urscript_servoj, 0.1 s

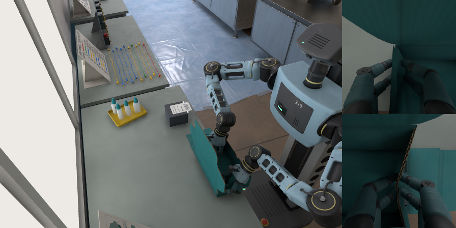R joints 77 41 -98 121 -123 79 -6, 420 -106 803, 27 -1 -96, 0 -100 1, 0, tips 19 -8 128, 19 5 127, -19 7 128, -19 -5 127. L joints 78 41 -107 127 -155 82 9, 459 110 820, 66 4 -75, 1 -100 -4, 9, tips 19 10 126, 19 -16 129, -19 -15 128, -19 16 129. Torso joints 637. Base. Camera 805 597 1820, -19 -71 -68, -95 31 -6
servoj([1.3476, 0.7239, -1.7102, 2.1103, -2.1424, 1.3857, -0.1029]) # right
rq_move(255) # right
set_thumb([0.019, -0.008, 0.128]) # right
set_index([0.019, 0.005, 0.127]) # right
set_middle([-0.019, 0.007, 0.128]) # right
set_ring([-0.019, -0.005, 0.127]) # right
servoj([1.3615, 0.7129, -1.8741, 2.2226, -2.7083, 1.4355, 0.1547]) # left
rq_move(234) # left
set_thumb([0.019, 0.010, 0.126]) # left
set_index([0.019, -0.016, 0.129]) # left
set_middle([-0.019, -0.015, 0.128]) # left
set_ring([-0.019, 0.016, 0.129]) # left
set_torso([0.637])
set_base([0.000, 0.000, 0.0000])

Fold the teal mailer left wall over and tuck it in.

servoj([1.3466, 0.7200, -1.7091, 2.1048, -2.1380, 1.3836, -0.1048]) # right
set_thumb([0.018, 0.016, 0.112]) # right
set_index([0.019, -0.029, 0.100]) # right
set_middle([-0.019, -0.028, 0.098]) # right
set_ring([-0.019, 0.028, 0.099]) # right
servoj([1.3362, 0.8604, -1.8550, 2.2808, -2.7545, 1.2476, 0.1957]) # left
rq_move(254) # left
set_thumb([0.019, 0.003, 0.123]) # left
set_index([0.019, 0.006, 0.118]) # left
set_middle([-0.019, 0.006, 0.119]) # left
set_ring([-0.019, -0.005, 0.118]) # left
set_base([0.000, 0.000, -0.0001])
